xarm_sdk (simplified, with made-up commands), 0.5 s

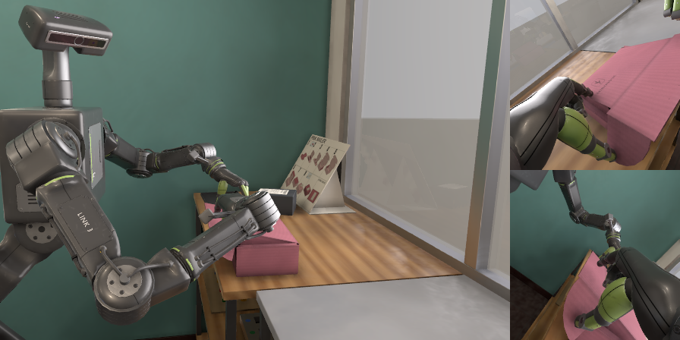R 399 -82 121, -11 59 -80, -15 79 60, 64, tips 15 -6 123, 15 103 124, 6 44 74, -10 41 66, -21 39 59. L 464 151 99, 4 -34 -94, -84 50 -21, 68, tips 15 10 123, 15 -103 125, 6 -43 74, -10 -40 66, -21 -39 60. Base. Camera 283 -1086 444, 19 97 -17, 98 -19 2
right.set_servo_cartesian([399.4, -82.3, 121.5, 143.4, 0.3, -169.3])
right.set_gripper_position(569)
right.move_thumb(15.4, -5.9, 123.3)
right.move_index(15.0, 103.0, 124.4)
right.move_middle(6.5, 43.6, 74.1)
right.move_ring(-10.0, 40.5, 65.7)
right.move_little(-20.9, 38.8, 59.4)
left.set_servo_cartesian([464.4, 150.5, 98.7, -167.4, -15.5, -124.0])
left.set_gripper_position(606)
left.move_thumb(15.0, 10.3, 123.3)
left.move_index(15.4, -102.9, 124.7)
left.move_middle(6.5, -43.3, 74.4)
left.move_ring(-9.8, -40.2, 66.1)
left.move_little(-21.0, -38.7, 59.8)
base.move(0.0, 0.0, 0.0)

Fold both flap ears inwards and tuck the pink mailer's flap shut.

right.set_servo_cartesian([399.4, -82.0, 120.8, 143.6, 0.1, -169.3])
right.set_gripper_position(566)
right.move_thumb(16.2, -5.6, 123.4)
right.move_index(15.0, 103.2, 125.1)
right.move_ring(-10.1, 40.5, 65.6)
right.move_little(-21.0, 39.0, 58.8)
left.set_servo_cartesian([464.5, 150.2, 97.9, -167.4, -15.4, -123.5])
left.set_gripper_position(590)
left.move_thumb(17.4, 9.4, 124.0)
left.move_index(15.4, -102.8, 124.9)
left.move_middle(6.4, -43.5, 73.7)
left.move_ring(-9.9, -40.2, 65.4)
left.move_little(-20.8, -38.6, 59.8)
base.move(0.0, -0.1, 0.0)
